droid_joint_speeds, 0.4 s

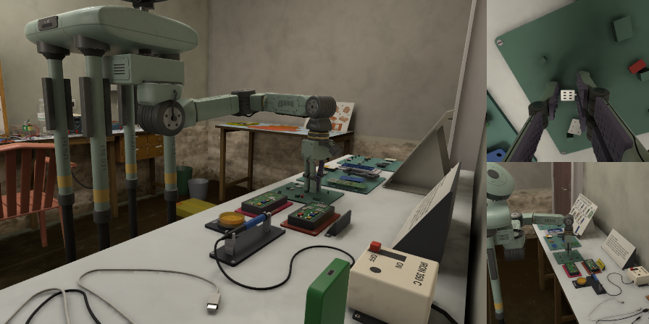R joints -86 98 89 107 82 89 2, 631 261 18, -1 1 -100, -38 -93 0, 21. Torso joints 604. Base. Camera 999 -647 289, -57 80 -21, 81 58 3

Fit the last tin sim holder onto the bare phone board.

[0.00, 0.02, -0.02, 0.00, -0.03, 0.02, 0.00, 0.89, 0.000, 0.000, 0.000, 0.000]
